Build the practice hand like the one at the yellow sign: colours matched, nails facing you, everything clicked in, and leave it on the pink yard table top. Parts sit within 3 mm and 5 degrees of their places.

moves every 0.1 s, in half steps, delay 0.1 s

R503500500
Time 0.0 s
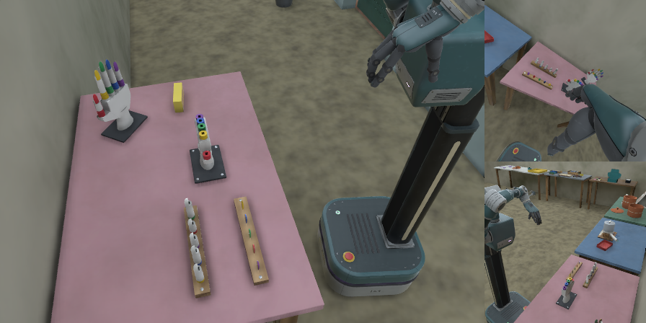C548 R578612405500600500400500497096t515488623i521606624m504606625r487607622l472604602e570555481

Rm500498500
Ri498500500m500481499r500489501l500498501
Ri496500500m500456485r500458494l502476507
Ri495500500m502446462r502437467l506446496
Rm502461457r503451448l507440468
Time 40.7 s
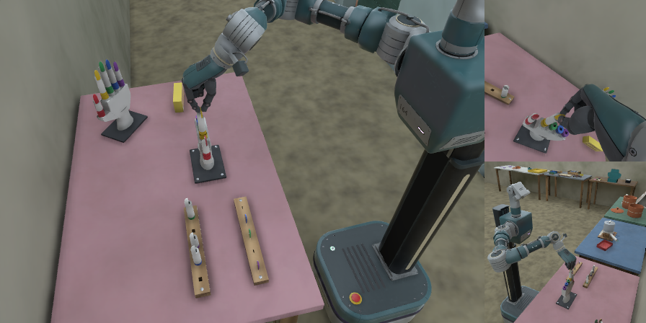C548 R469651433493600501401493487000t515540624i517553625m507545563r490543556l478542551e529619512

hold
R502498499
hold
hold
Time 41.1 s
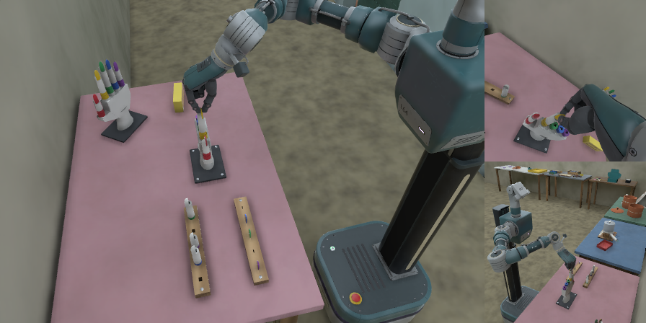C548 R469651433493600501401493487000t515540624i517553625m507545563r490543556l478542551e529619512

hold
hold
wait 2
R502504499
R503508497
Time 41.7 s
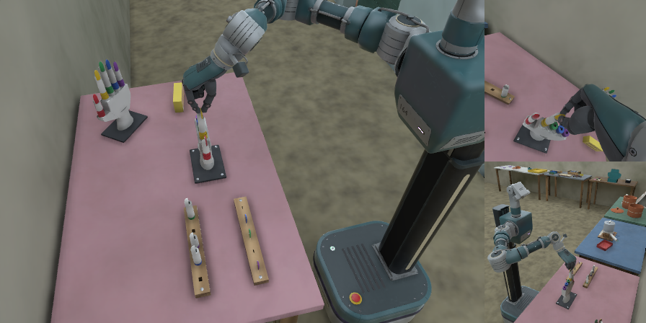C548 R469651433493600501401493487000t515540624i517553625m507545563r490543556l478542551e529619512

R504512499
R504518499
R502522499
R502526499
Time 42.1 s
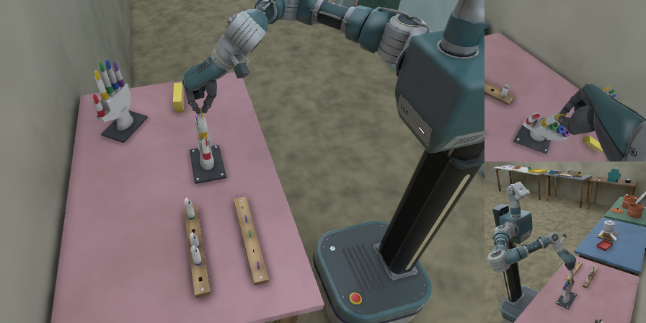C548 R469652433492600501401492487000t515540624i517553625m507545563r490543556l478542551e529620512

R502530499
R503534500
R501538502
R501542502
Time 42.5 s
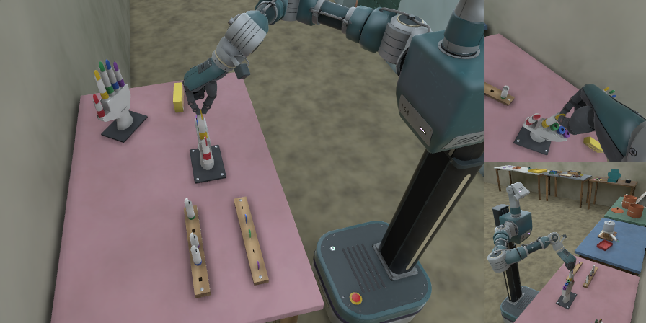C548 R469652433491600500401491487000t515540624i517553625m507545563r490543556l478542551e529620512

R499500498502500499500
R500500500502500496500
hold
hold
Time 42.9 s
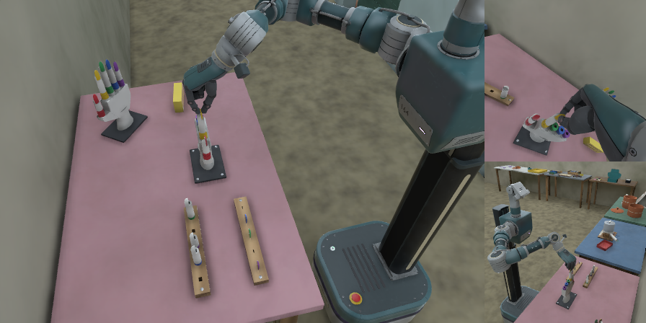C548 R469652433492600500401492486000t515539624i517553625m507545563r490543556l478542551e529620512

hold
hold
R506498501502500499500
R506492501
R503492500
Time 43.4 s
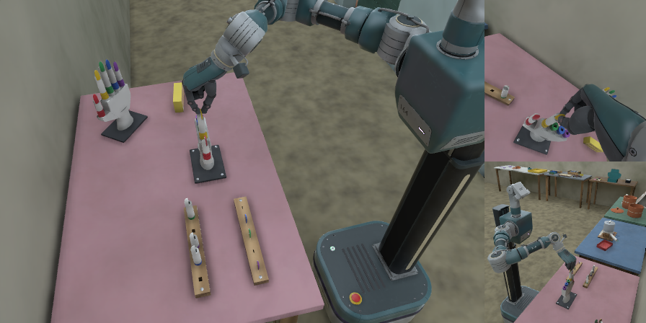C548 R469652433492600501401493487000t516539624i517553625m507545563r490543556l478542551e529620512

R503492500
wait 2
R503494500t500509497i501491497
R503496500t500503499i500497499
R503498500t500499500i500501500
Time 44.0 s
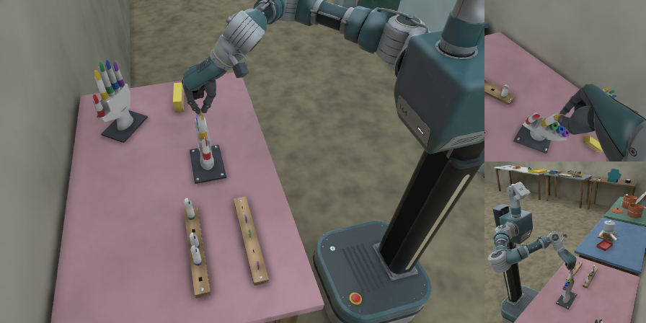C548 R469651433493600501401493486000t516539624i516554625m507545563r490543556l478542551e529620512

Rt500499500
Rt500498500i500501500
R503496497t500498500i500502500
R503488497t500495500i500505500m500500502r500499502l500499501
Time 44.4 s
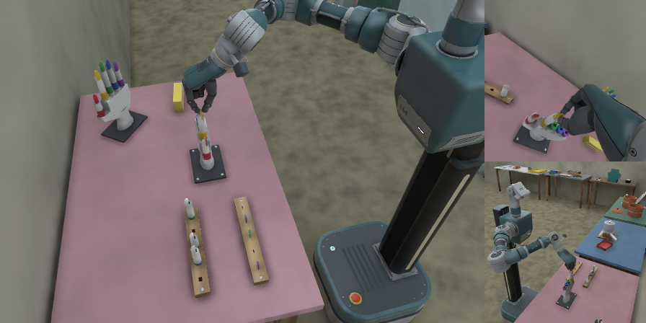C548 R469651433493600501401493487000t516537624i516556626m507545563r490543556l478542551e529620512

R503478497i499505500r500497503l500500503
R503466495m500499507r500499505l500499504
R508462488m500499504r500499504l501497504
R519468466500498500500m500499506l501498504
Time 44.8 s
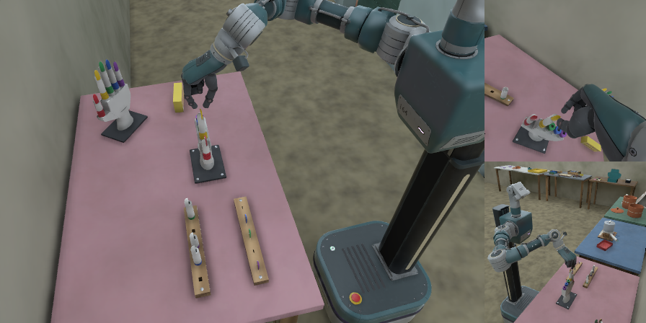C548 R469646433493600501401493487004t515533624i516561626m507544568r490541560l478541554e529618511

R530482445m500500505r500500502l501499504
R539500424500498500500m500500505r500500502e472490453
R546518414500498500500r500500502e471490449
R549530411r500500502
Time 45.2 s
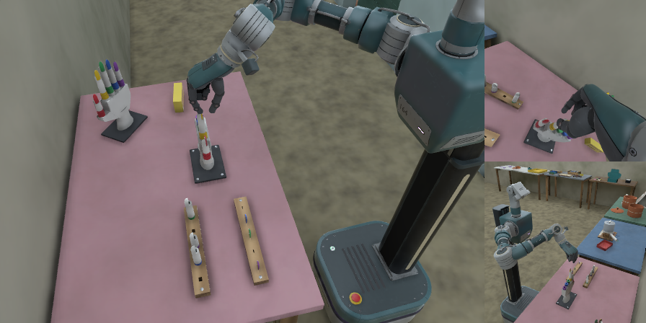C548 R475644421493600501401493485004t516533624i515561626m507543573r490540563l479539559e525616505

R549538411499498498500t499499500r500500502
R546546414499496498500r500500502
R544550415
R543554419
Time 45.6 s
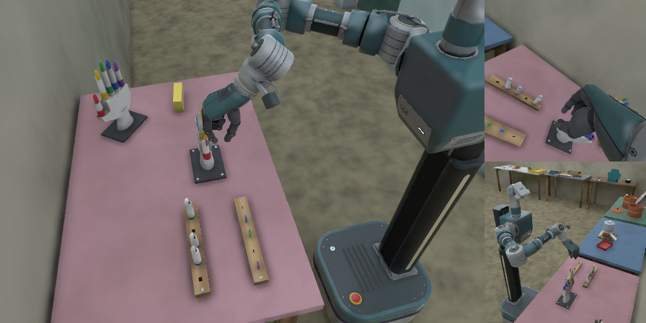C548 R484652404493600500402493483005t515532624i515561626m507543574r490540565l479539559e518617492

R542558422500498500500e480520431
R540564426
R537568431498498501500
R534578437497498500500
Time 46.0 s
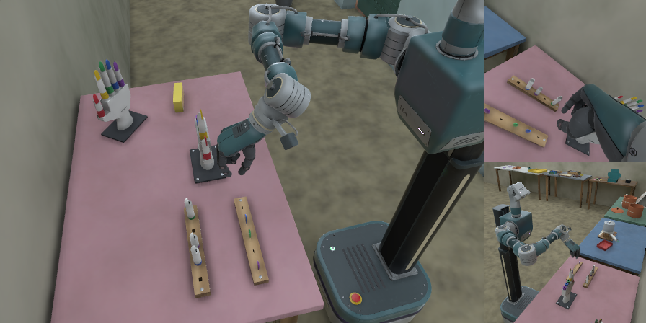C548 R492665388493600500402493482005t515532624i515561626m507543574r490540566l479539559e514621477

R531584444
R526590453499498498500e499548457
R519592464498496501500e502546468
R514588476
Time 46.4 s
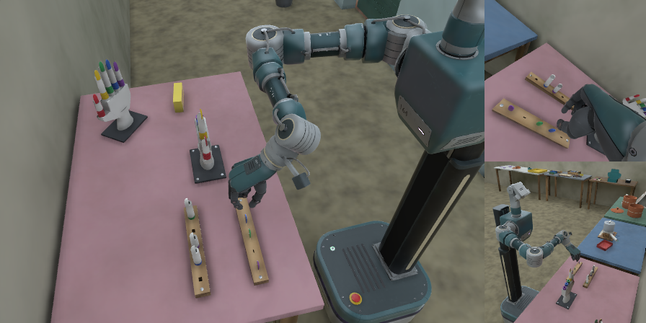C548 R497682377494600499402494481005t515532624i515561626m507543574r490540566l479539559e513631466

R510578487
R505562493
R503548497
R503532497
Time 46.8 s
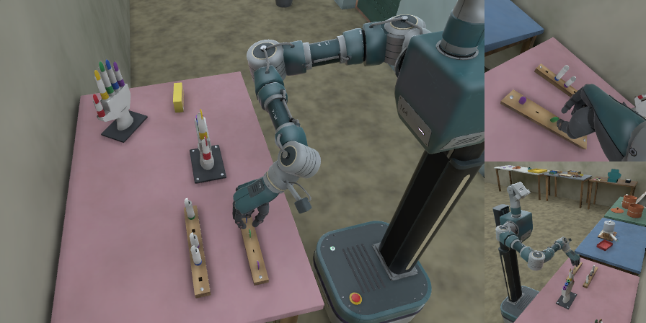C548 R498697375493600499402493480005t515532624i515561626m507543574r490540566l479539559e514640463

R504522499
R502514499
R502510499
hold
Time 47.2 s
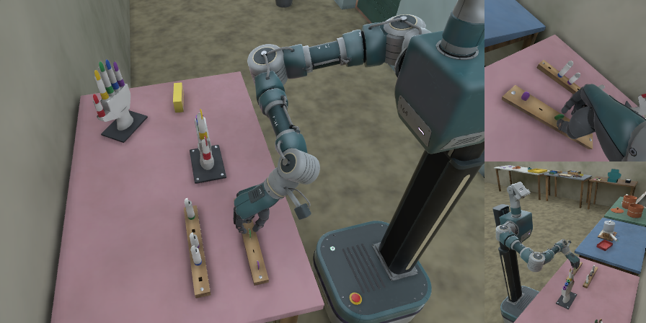C548 R498702375493600499402493480005t515532624i515561626m507543574r490540566l479539559e514643462

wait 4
R500500500t500505500i500495500
R499500498e498492501
Rt500505500i501494500
Rt500505500i501494500
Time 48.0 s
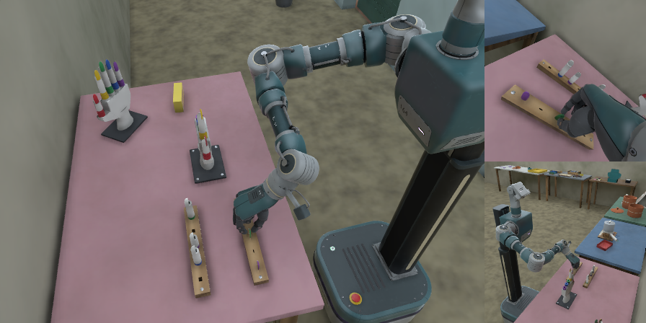C548 R498702375493600499402493480000t515535624i516558626m507543574r490540566l479539559e514643462

Rt500504500i501494500
Rt500502500i500497499
Rt501505498i501493498m500500499
Rt502511496i502489496m500500497r500500497l500501498
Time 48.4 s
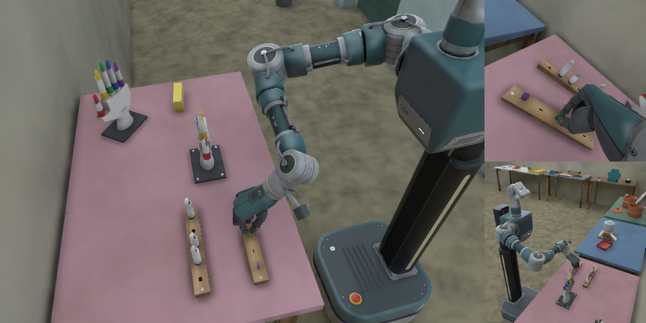C548 R498702375493600498402493480000t515538625i516554626m507543574r490540566l479539559e514642462

Rt502513495i503486495l501500497
Rt501513495m500500497r500500497l501501497
Rm500500497r500500497l501501498
Rm500500497r500500497l500500498
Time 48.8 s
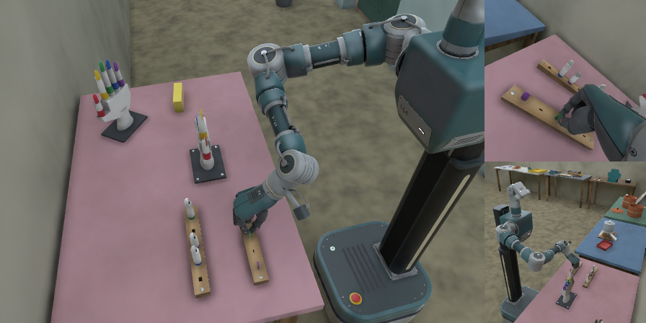C548 R498702375493600498402493480000t515539624i518553626m507544571r490540563l479540556e514642462

Rm500500497r500500497l500500498
hold
Rt501512496m500500497r500501497l500501498
R502496499
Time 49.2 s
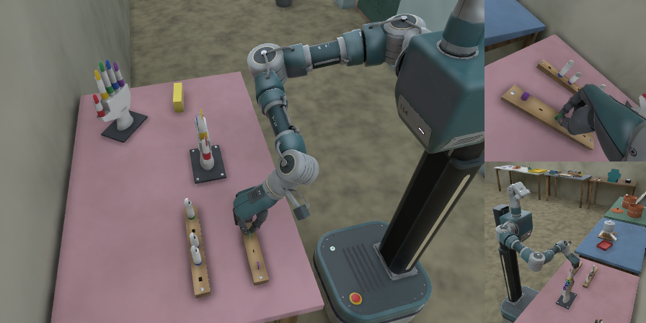C548 R498702375493600498402493480000t515539624i518553626m507544567r490540559l479540554e514642462

R502490499m500500497l500501498
R502480499t502513496m500501498r500501499
R503472497
R500462500
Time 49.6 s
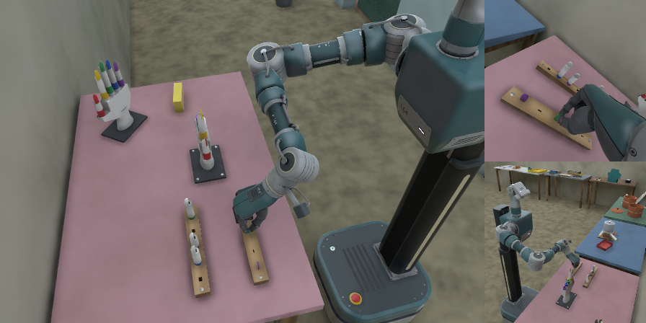C548 R498700375493600498402493480000t515539624i519552626m507544564r490541557l478541552e514641462

R493454503m500501499r499501499
R479446509500502500500
R464440516e495460522
R449438523498504501500
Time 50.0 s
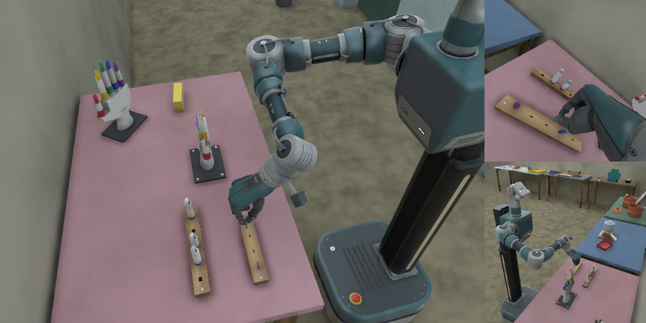C548 R495690376493600498402493481000t515539624i519553626m507545563r490542556l478541551e513637464

R439438526498504501500
R433442529498504501500
R429448530498504501500
R424454531500504503500
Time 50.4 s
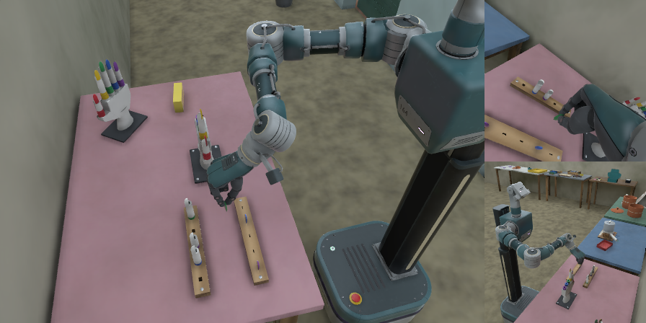C548 R482678382492600497402492483000t515539624i519553626m507545563r490542556l478541551e513630470

R421462533500504503500t503512495r500501499
R426478532500504503500e502488519
R437502528498504501500e502500512
R455524518498504501500e502510509
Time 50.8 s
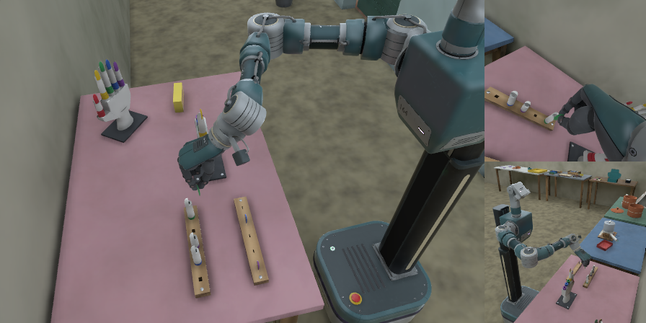C548 R466672389491600497401491486000t516539624i519553626m507545563r490543556l478541551e514627475

R478536508
R494534502
R503526497
R504518499
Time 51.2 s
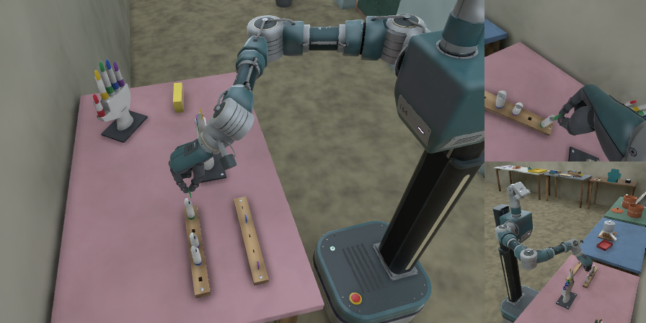C548 R462678391491600497401491487000t516539624i519552626m507545563r490543556l478541551e514629476

R504512499
R502506499
R502502499t504513496
hold
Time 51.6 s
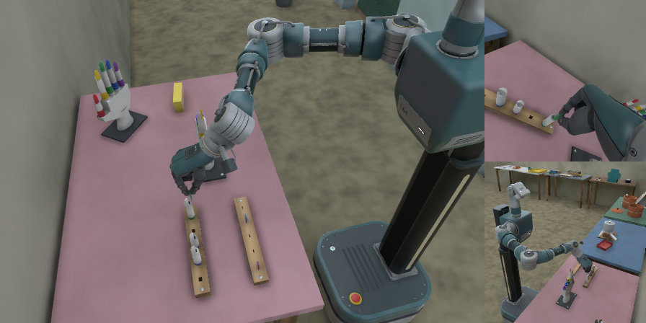C548 R462681391491600497401490487000t516539624i519552626m507545563r490543556l478541551e514631476

hold
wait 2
R502500499
R497504497501498502500
R496506495503498503500
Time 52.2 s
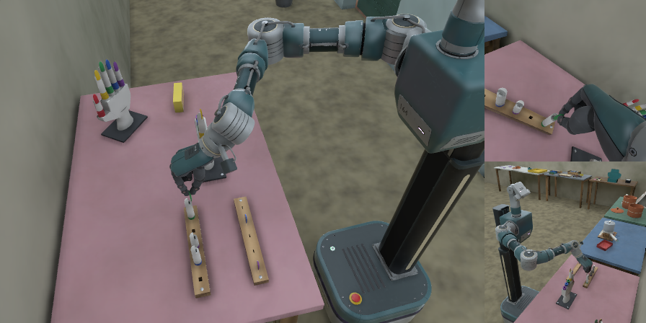C548 R461681391491600497401490487000t516539624i519553626m507545563r490543556l478541551e514631476

R496508495503498503500
R497510497
R500512497
R502512499
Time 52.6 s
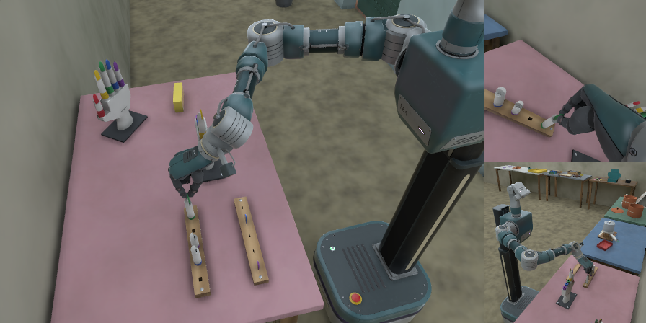C548 R460683390489599498402489486000t516539624i519553626m507545563r490543556l478541551e514632475

R504510499
R503512500
R502498499
hold
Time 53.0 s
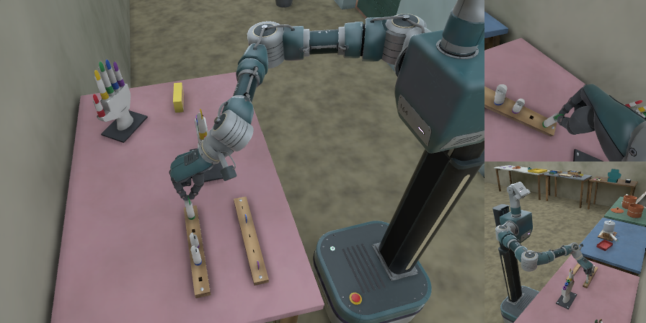C548 R460685390489599498402489486000t516539624i519553626m507545563r490543556l478541551e514633475

hold
hold
hold
hold
R503504500
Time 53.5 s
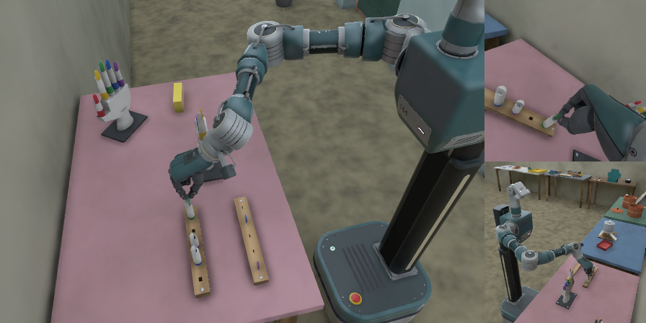C548 R460684390489599498402489486000t516539624i519553626m507545563r490543556l478541551e514633475

R503510500t505513495
R503512497
R503510497
hold
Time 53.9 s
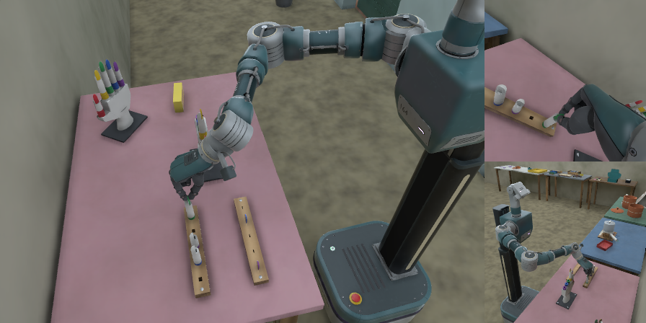C548 R460685390489599498402489486000t517539624i519553626m507545563r490543556l478541551e514633475

R502506499
R502498499
R502492499
R504492499
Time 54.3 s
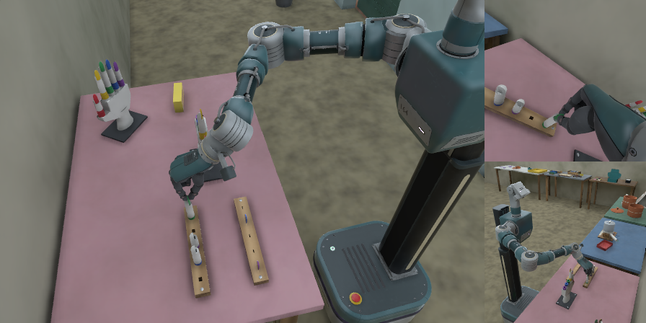C548 R460685390489599498402489486000t517539624i519553626m507545563r490543556l478541551e514633475

R504492499
hold
hold
hold
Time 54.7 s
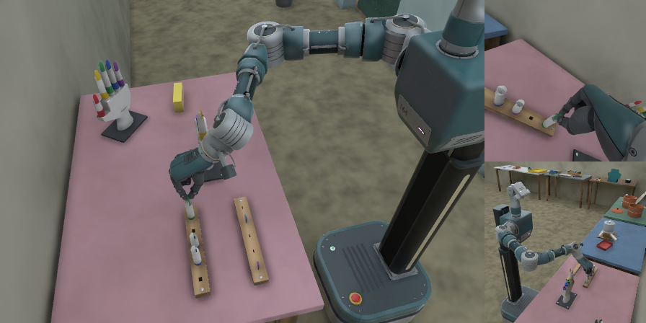C548 R460684390489599498402489486000t518539624i519553626m507545563r490543556l478541551e514633475

R502508499
R502516499
R502518499
R503516497
R503516497
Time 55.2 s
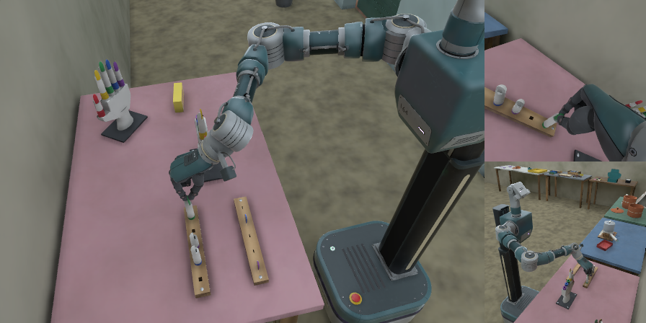C548 R460686390489599498402489486000t518539624i519553626m507545563r490543556l478541551e514634475

hold
R503502500
R503492500t503512496i500487494
R503490500
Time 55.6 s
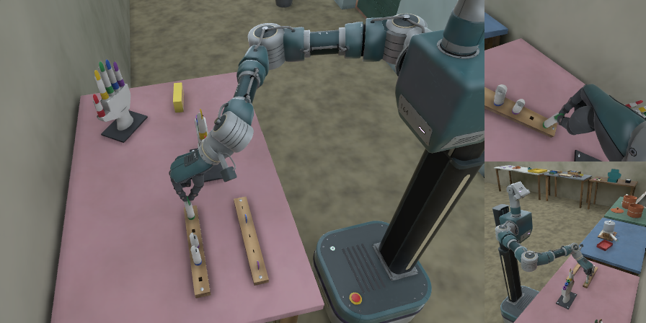C548 R460686390489599498402489486000t518539624i519553626m507545563r490543556l478541551e514634475

hold
Ri502489496
hold
hold
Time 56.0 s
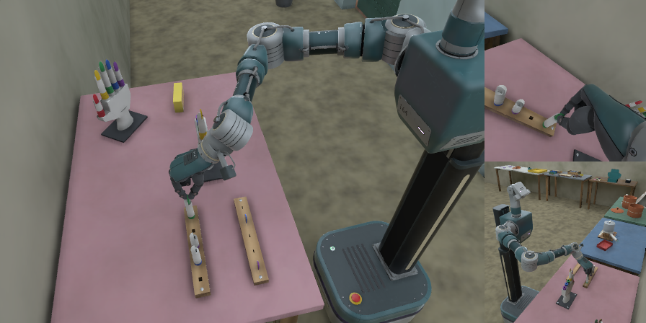C548 R460685390489599498402489486000t517539624i516553625m507545563r490543556l478541551e514634475

R503492497
R503484497
R503472497e497482497
R502460499t502512496i502487495e498478501
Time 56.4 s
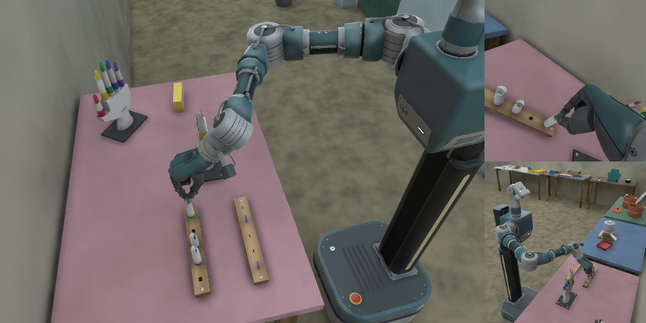C548 R460683390489599498402489486000t518539624i517553626m507545563r490543556l478541551e514633475

R500446503e499474506
R499434508e500470510
R493418523e502460522
R487410539e506456529
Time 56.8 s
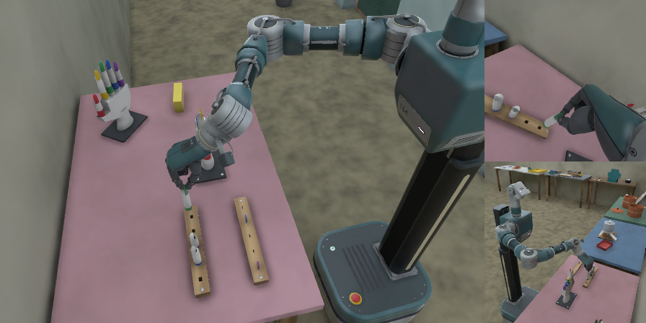C548 R460673391489599498402489486000t517539624i516553626m507545563r490543556l478541551e514628476

R483408558
R480414570501500502500
R480422580t501512496
R482426586
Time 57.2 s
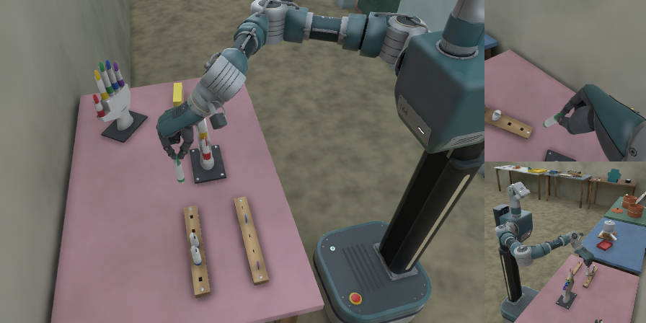C548 R456656402489599498402489486000t517539624i516553626m507545563r490543556l478541551e516619484

R490432593e528478570
R498438597e534480573
R515448598e540486578
R531460596501500502500e546496582
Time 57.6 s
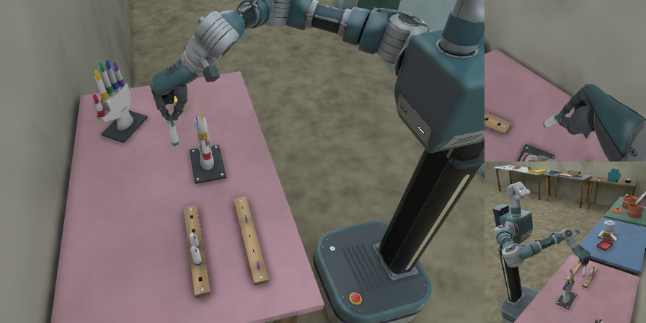C548 R454641423489599498402488486000t517539624i516553626m507545563r490543556l478541551e523614502

R549474579e546502576
R558490553e541502560
R557504529
R544508513t500512496
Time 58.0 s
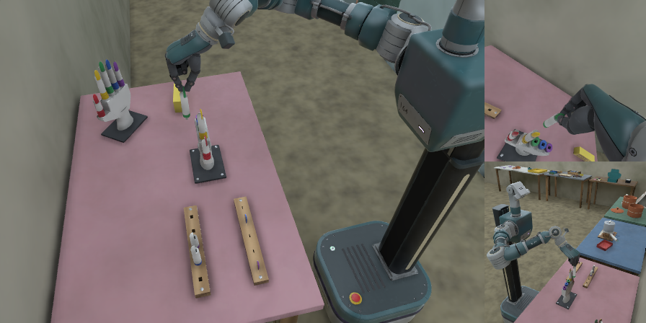C548 R462636437488599498402487486000t517539624i516553626m507545563r490543556l478541551e530614512

R527512504
R513516500
R504516499
R503514497
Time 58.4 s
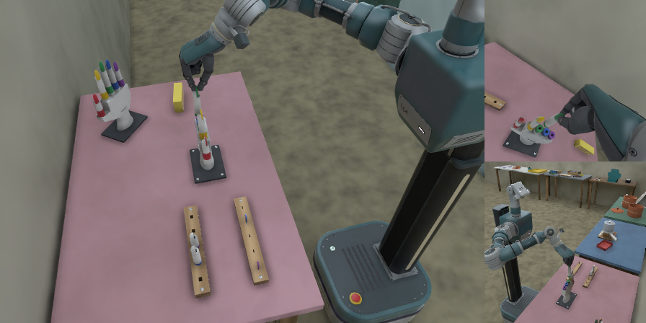C548 R468639439488599498402488486000t516539624i516553626m507545563r490543556l478541551e533615516

R503510497
R503506497
R503504497
R503504497
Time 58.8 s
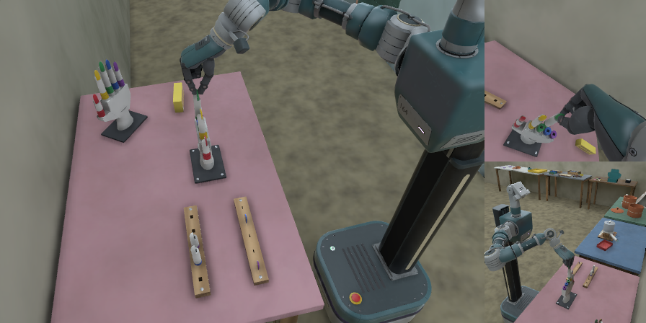C548 R468641439488599498402488486000t516539624i516553626m507545563r490543556l478541551e533616516

hold
R503502500498500501500
hold
hold
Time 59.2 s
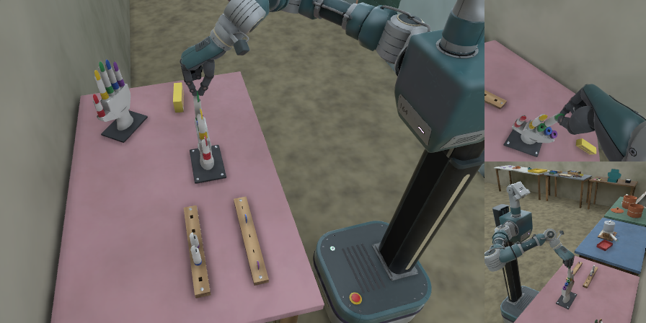C548 R468642439488599498402488486000t516539624i516553626m507545563r490543556l478541551e533617517

hold
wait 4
R503500497499500498500
R504504499496500495500
R506508501495500494500
